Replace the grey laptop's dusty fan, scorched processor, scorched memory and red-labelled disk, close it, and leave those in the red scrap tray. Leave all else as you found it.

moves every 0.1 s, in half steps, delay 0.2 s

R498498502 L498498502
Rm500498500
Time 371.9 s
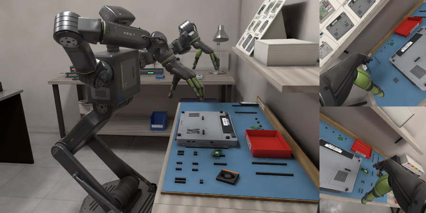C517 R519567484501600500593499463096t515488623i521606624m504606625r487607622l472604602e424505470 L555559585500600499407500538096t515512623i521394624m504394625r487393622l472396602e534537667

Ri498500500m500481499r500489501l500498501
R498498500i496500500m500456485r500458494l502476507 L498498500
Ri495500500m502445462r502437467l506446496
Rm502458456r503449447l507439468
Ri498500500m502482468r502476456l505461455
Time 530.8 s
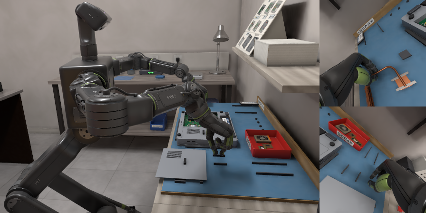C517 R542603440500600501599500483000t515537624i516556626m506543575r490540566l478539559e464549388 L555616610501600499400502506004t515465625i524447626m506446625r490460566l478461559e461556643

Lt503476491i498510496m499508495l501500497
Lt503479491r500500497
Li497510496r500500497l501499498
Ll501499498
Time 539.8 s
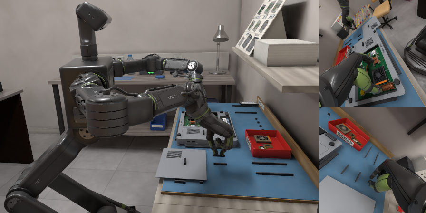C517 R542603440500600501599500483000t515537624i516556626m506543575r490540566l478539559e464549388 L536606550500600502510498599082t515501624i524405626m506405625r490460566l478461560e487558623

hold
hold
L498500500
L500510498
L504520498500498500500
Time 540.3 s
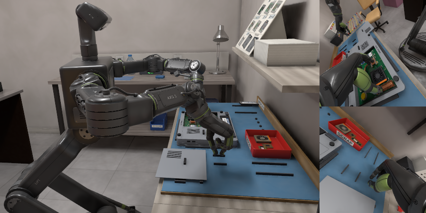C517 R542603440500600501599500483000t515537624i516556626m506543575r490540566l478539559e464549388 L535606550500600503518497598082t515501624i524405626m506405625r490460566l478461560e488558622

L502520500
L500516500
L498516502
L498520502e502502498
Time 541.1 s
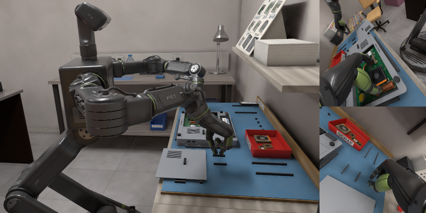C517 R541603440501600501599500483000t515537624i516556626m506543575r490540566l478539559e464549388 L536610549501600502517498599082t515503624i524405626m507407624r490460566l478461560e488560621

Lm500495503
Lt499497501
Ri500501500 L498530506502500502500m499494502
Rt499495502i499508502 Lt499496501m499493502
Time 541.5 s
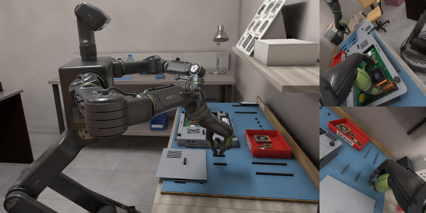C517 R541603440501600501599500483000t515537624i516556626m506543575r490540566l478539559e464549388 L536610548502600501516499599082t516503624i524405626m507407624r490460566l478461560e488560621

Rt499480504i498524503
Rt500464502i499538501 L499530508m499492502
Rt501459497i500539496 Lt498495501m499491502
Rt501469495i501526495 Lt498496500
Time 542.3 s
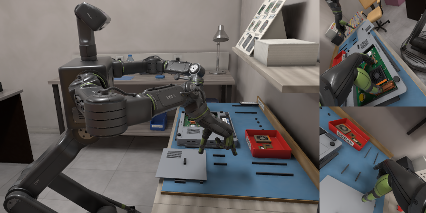C517 R541603440501600501599499483069t515489623i515602625m506544575r490540566l478539559e465549388 L536610549502600501516499599082t515502624i524405626m506406625r490460566l478461560e488560622

R500500504500494500500t500515501i500489500 L498522502t499499501i500498500m499488501
R492500507500480500500t500517499i500488501 L498504500m499487501
R481500509500466500500t500515497i500487498 L498486504502498502500t499500500m499487500
R469500510500450500500t500511491i500488487 L497472510500496500500t500502500
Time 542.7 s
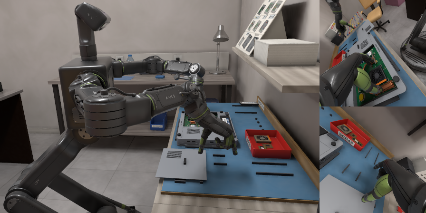C517 R541603441501600501599499487060t515495624i515596625m506544575r490540566l478539559e464549388 L536610549502600501516499599082t515501625i524403626m506405626r490460566l478461560e488560622

R461498511500440500500t500512484i500488482 L492466529500492498500
R457498513500436500500t501510486i501491485 L486478557500484500500t501502500m501506500e463484541
R459498515500434500500t499504497i500499501m500500499r500500499 L484492583500478500500m501509500
R461498517500434500500t500502498i501499499r500501500 L481496598498474500500m501508500
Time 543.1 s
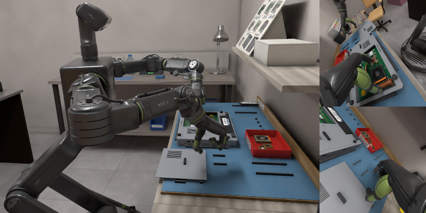C517 R533603443500600500595500531031t516515609i516578609m506544575r490540566l478539559e453553384 L535604555501600501509499600090t514503625i524402626m505394626r490460566l478461560e483557627

R461498515500434500500t500504498i501496497r500500499 L480494604498472500500
R459500515500434500500t501510496i502489493m500500497r500500497l501501498 L482494604500472500500
R459500513500434500500t500500498i500500499m500500501r500500501l501500500 L482494604500472500500m500501500e425492544
R461500513500434502500m500500501r500500501l500500501 L480496604500472502500e430490535
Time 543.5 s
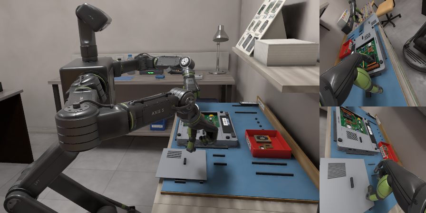C517 R525603447500600500568500573023t516520607i517573607m506544573r490540565l479539559e449555384 L532604578501600500488500599086t515503625i524402626m506402625r490460566l478461560e467557639

R463506513500436502500 L480496602500472502500
R465516513502442500500 L481496600498472500500
R473526508502456500500t500499500 L483494590498474500500
R484536505500476500500 L487496567500482502500
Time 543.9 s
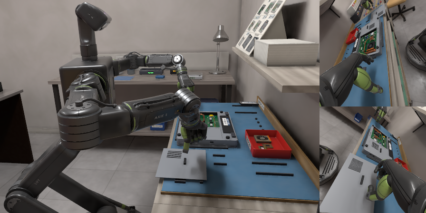C517 R517605450500600500528500596027t516518606i517576608m506544574r490540566l478539560e451554384 L528603600500600499467501594086t515503625i524402626m506402625r490460566l478461560e452556647

R494534500 L493498539502490502500
R500518498500498500500 L497498516
hold
hold
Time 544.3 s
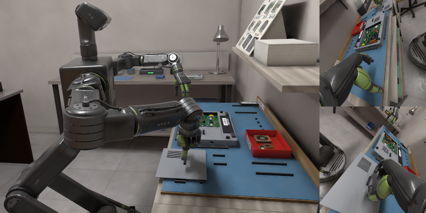C517 R515611450500600500517500598027t516518606i516576608m506544574r490540566l478539560e453554384 L526603610500600500458500591086t515503625i524402626m506403625r490460566l478461560e446556648

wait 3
L500498496
R498500500
L500500496
hold
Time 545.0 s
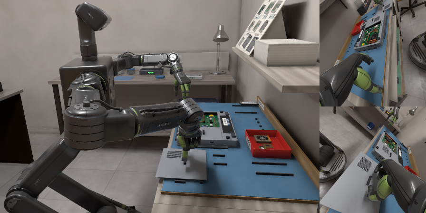C517 R515612450500600500517500599027t516517606i516576608m506544574r490540566l478539560e453554384 L526602610500600500459500591086t515503625i524402626m506403625r490460566l478461560e446556648

L498498500
hold
R500512500
R502528502498502498500
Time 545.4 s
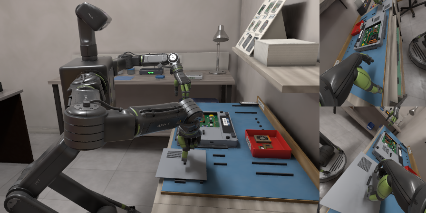C517 R515612450500600500517500599027t516517606i516576608m506544574r490540566l478539560e453554384 L526603610500600500459500591086t515503625i524402626m506403625r490460566l478461560e446556648

R502534502
R502530500
R502520500
hold
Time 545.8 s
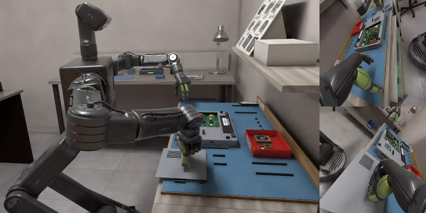C517 R515618450500600499518501598027t516517606i516576608m506544574r490540566l478539560e454555385 L526603610500600500459500591086t515503625i524402626m506403625r490460566l478461560e446556648

Ri499501501
hold
Ri499502501
R500502498
Rt500503500i500496501
R500500498498502500500t500505500
hold
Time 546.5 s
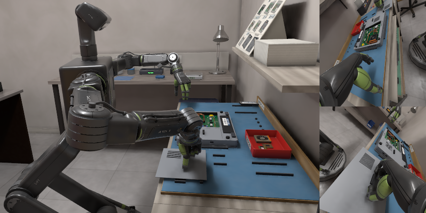C517 R516619450501600499518501598027t516518606i516576607m506544574r490540566l478539560e455555385 L526602610500600500459500591086t515503625i524402626m506403625r490460566l478461560e446556648

R498502498500500500500t501503500i501495500
Rt500497500
Ri501495501
Rt500500499i500499500
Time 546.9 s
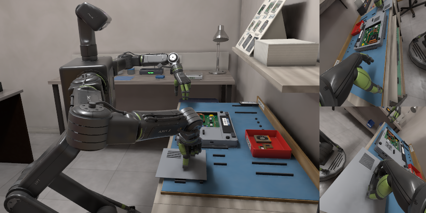C517 R516619451501600499518501598021t516521606i517570607m506544574r490540566l478539560e455555385 L526603610500600500459500591086t515503625i524402626m506403625r490460566l478461560e446556648

Rt501508498i501493498m500500498r500500498l501500498
Rt501514497i502489495m500500497r500500497l501500497
Rt501515496i502487494m500500497
Rt501515496i502485494m500500497r500500497l501500497
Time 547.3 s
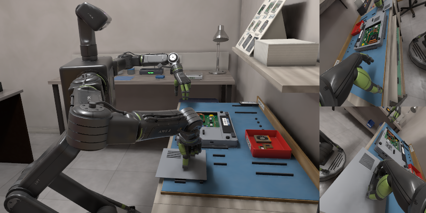C517 R516619451501600499518501598020t516522606i517569607m506544573r490540565l479539559e455555385 L526603610500600500459500591086t515503625i524402626m506403625r490460566l478461560e446556648

Rm500500497r500500497
Rm500500497l501500498
Ri503484493m500500497r500500497l500500498
hold
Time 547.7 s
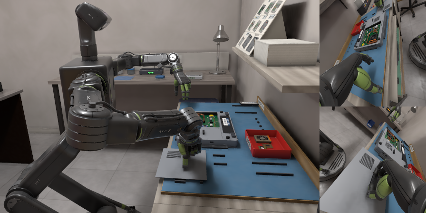C517 R516619451501600499518501598019t516523606i517569607m506544569r490540561l479539555e455555385 L526603610500600500459500591086t515503625i524402626m506403625r490460566l478461560e446556648

R500500498m500500497r500501497l500500498
R500486498
R498468498m500500497l500501498
R498446500t501515494m500501498r499501499
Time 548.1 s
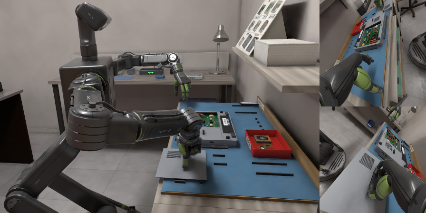C517 R516618450500600499518501598019t517523607i517569607m506544565r491541558l479539553e455555385 L526603610500600500459500591086t515503625i524402626m506403625r490460566l478461560e446556648

R500430504
R506434522e516482505 Le500500502
R515450545m500501499r500501499l500501499e537478511
R523472568498500500500e564476521 Le498498502
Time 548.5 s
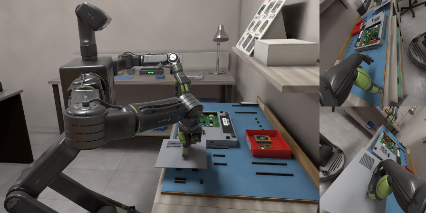C517 R516605452501600499518501598019t517523607i517569608m506545563r490541557l479540552e455553385 L526602610500600500459500591086t515503625i524402626m506403625r490460566l478461560e446556648

R528490584e579472532
R533496592
R533498592
R531498594
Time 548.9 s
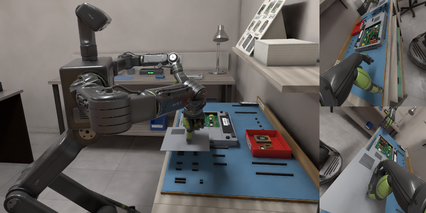C517 R523602470500600498518502598020t517523607i517569608m506546562r490542556l478541551e471547391 L526603610500600500459500591086t515503625i524402626m506403625r490460566l478461560e446557648

R531498596
R533498596500500500500
R533498594e572480573
R531498594e566482579
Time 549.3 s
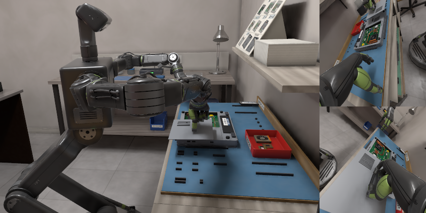C517 R531602491500600498518502598020t517523607i517569608m506546562r490542556l478541551e489543405 L526603610500600500459500591086t515503625i524402626m506403625r490460566l478461560e446557648

R531498594e558486580
R531498592e552494582
R533496592e549500589
R533498594e543504591
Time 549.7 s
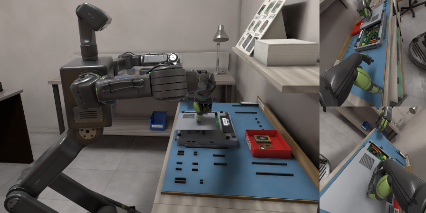C517 R537602510499600498518502598020t517523607i517569608m506546562r490542556l478541551e500540419 L526603610500600500459500591086t515503625i524402626m506403625r490460566l478461560e446556648

R531498592500498500500e535504592
R528504580e528510586
R523514566e519514571
R513526541502500498500
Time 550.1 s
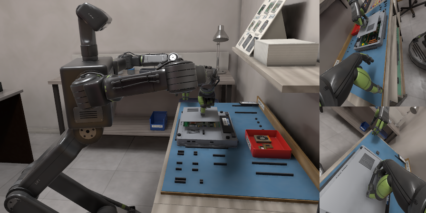C517 R545602533499600497517503599020t517523607i517569608m506546562r490542556l478541551e511541443 L526603610500600500459500591086t515503625i524402626m506403625r490460566l478461560e446556648

R505534516
R502522500
hold
R498498498
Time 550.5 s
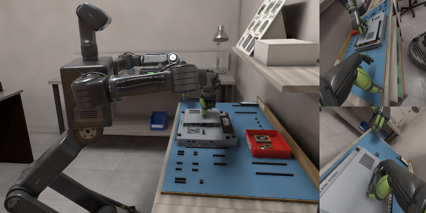C517 R548608539499600498517502599020t517523607i517569608m506546562r490542556l478541551e513544449 L526603610500600500459500591086t515503625i524402626m506403625r490460566l478461560e446556648

hold
R498498498
R494506498502500504500
R492516501503500508500
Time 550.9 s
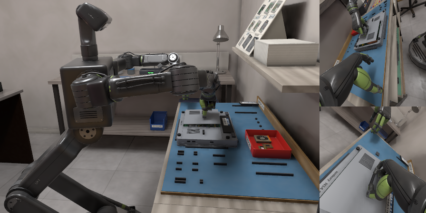C517 R548609539499600498517502599020t517523607i517569608m506546562r490542556l478541551e513545449 L526603610500600500459500591086t515503625i524402626m506403625r490460566l478461560e446556648

R494516500502500506500
R496512500
R498506500
hold
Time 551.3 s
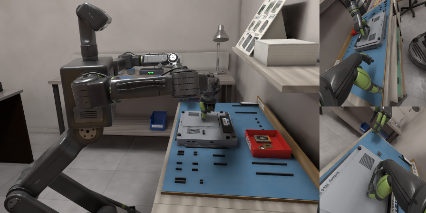C517 R547612539496600500517501599020t517523607i517569608m506546562r490542556l478541551e513548450 L526603610500600500459500591086t515503625i524402626m506403625r490460566l478461560e446556648

hold
hold
R500502500
R504502502
R504502504
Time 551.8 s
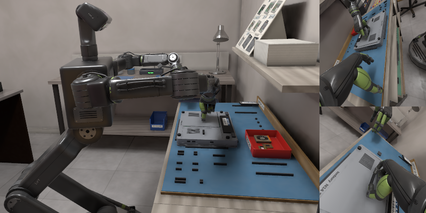C517 R547612539496600500517501599020t517523607i517569608m506546562r490542556l478541551e513549450 L526603610500600500459500591086t515503625i524402626m506403625r490460566l478461560e446556648

R504500504r500501499l500501500
Rt500515494
R504502502i502485493
hold
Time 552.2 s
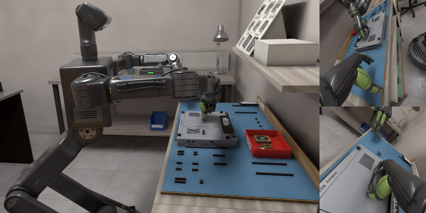C517 R547612540495600499517501599020t517522607i518569608m506546562r490543555l478542551e514549451 L526602610500600500459500591086t515503625i524402626m506403625r490460566l478461560e446556648

hold
R504506502
R504512502
R504518502
R504522502
R504522502
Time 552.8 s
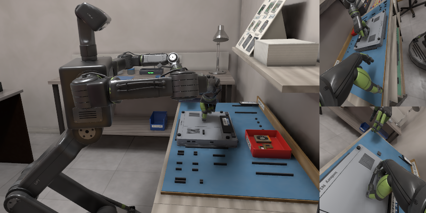C517 R548613540496600500517501599020t517522606i517569607m506546562r490543555l478542551e514550451 L526602610500600500459500591086t515503625i524402626m506403625r490460566l478461560e446556648

R502522500
Rt501516495
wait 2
R502526500
R502530502
R502534500
R502536500
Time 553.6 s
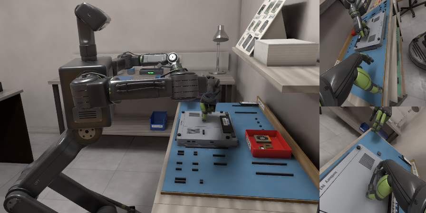C517 R548613540496600500517500599021t517522606i517568606m506546562r490543555l478542551e514551451 L526602610500600500459500591086t515503625i524402626m506403625r490460566l478461560e446556648

hold
R504536502
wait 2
R504518500e500502502
R504504500t501512497i502489496e500494502
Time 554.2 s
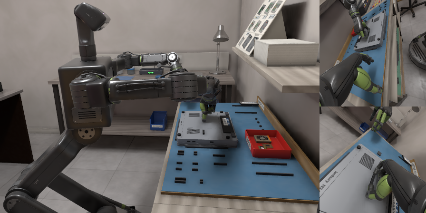C517 R548613540497600500517501599021t517521606i517568606m506546562r490543555l478542551e514551452 L525602610500600500459500591086t515503625i524402626m506403625r490460566l478461560e446556648

R502502502500500502500t500504499i501496499
R502502502t500499499i500501499
Rt498497499i499503499
Rt497495500i499505500
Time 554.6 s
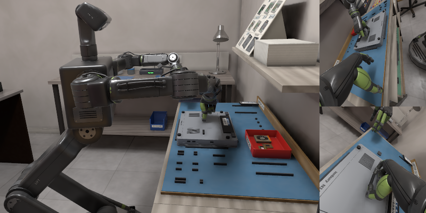C517 R548613540495600499516502599021t518521606i518568607m506546562r490543555l478542551e514550452 L526603610500600500459500591086t515503625i524402626m506403625r490460566l478461560e446556648

R500500500t498496501
hold
Rt499498500
hold
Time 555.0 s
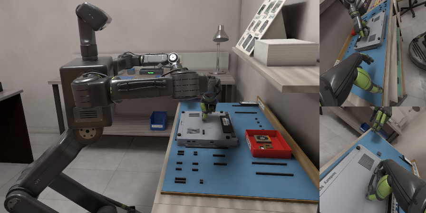C517 R548613541495600500516501599027t517518606i517572606m506546562r490543555l478542551e514550452 L526603610500600500459500591086t515503625i524402626m506403625r490460566l478461560e446556648

hold
R500484494t498496502i499504501m500499505r500499502l500499501 L500498476500504500500t500490500i500511500m500512500
R500464494t497495502m500498507r500498506l501498505 L502500450500510500500
R497450492t499499500i499504501m500498507r500498504l500498504 L504500419500516498500i500510500m500512500
R495454482t500502500i500500501m500499508r500498508l501498508 L505500399500520498500t500492499i500510500m500512500e547498486
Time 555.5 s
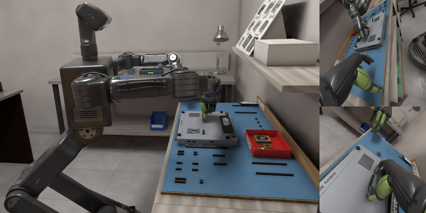C517 R548612541495600499516501599029t517516607i517574607m506545563r490543556l478542551e514549452 L526603608500600500460500591081t515501625i524405626m506405626r490460566l478461560e447556648

R491470461500500498500t501506500i501496500m500500505r500499505l501499505e491476467 L506500391500522500500t500492500i500511500m500512500e561496481
R485488435t501503499i500499500r500500505 L506500389500522500500t500491500i500511500m500512500e564502473
R481496413500500498500t501506498i501495498m500501500r500500501 L506500387500522500500t500490500i500512500m500513500e566504469
R481498401500500496500t500500499i499502500m500500501r500500501 L506500387500522500500t500491500i500513500m500513500e569502463
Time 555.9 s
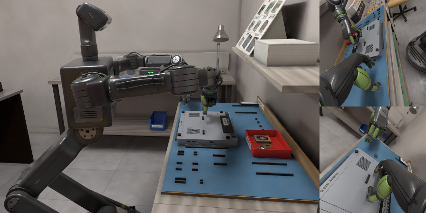C517 R547603534496600499517501599027t516517608i517575608m506543574r490540565l479539559e511543443 L528603585500600500475500597050t515488625i524422626m506424626r490460566l478461560e460556643

R480498397500500496500 L506500389500522498500t500490500i500514500m500512500e571502457
R478500399500500498500 L504500391498522498500t500489500i500507500m500506500e571500451
R479502409500500498500i500501500 L504500391498522500500t500488499i500506499m500504499
R484504425500500498500 L506500391500522500500t500497499i500504499m500503499
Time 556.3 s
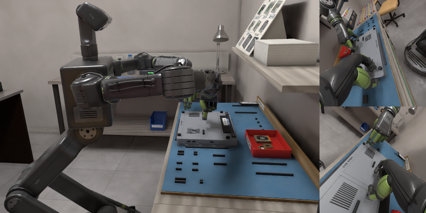C517 R544603516499600500517501599026t516519607i516575607m506543574r490540566l479539559e506543428 L529604564500600500490500599027t515478625i524435626m506438626r490460566l478461560e472556636

R490518451500500498500 L506502391500522500500t501493497i499507498m500506497r500499498l501499498
R494526476 L504502397500522498500t500496500i500501500m500501500r500499500l501500500e563500425
R495520492 L504500421500518498500t500498501m500499501r500500501e546498438
L502498448498512500500t499500501l500500501e529498458
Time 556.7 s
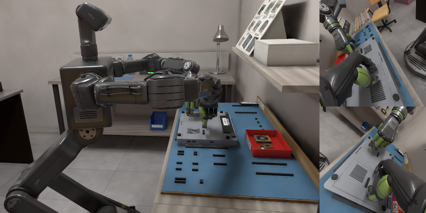C517 R540605499501600500517500599027t516518607i516576607m506543575r490540566l479539559e498545414 L530604540499600500507500600011t515469624i524443625m506443625r490460566l479461560e488557622

Re502494504 L498498474t500498500i500501500m500501500e516502479
Lt500498500i500499500m500499500
L500496502500500498500t500499500
Li500499500
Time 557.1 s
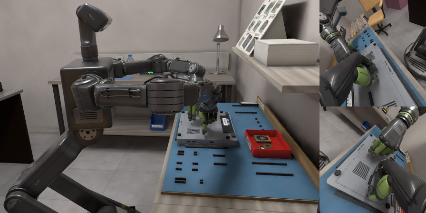C517 R540608498501600500517500599027t516518607i516576607m506543575r490540566l479539559e497546413 L531605527499600500517500599009t515466624i524442625m506442625r490460566l479461560e495557612

R500500500 L498500500
R500510500e504498504 L498506502
R500520502 L498514504
R500524502498502500500 L500518504
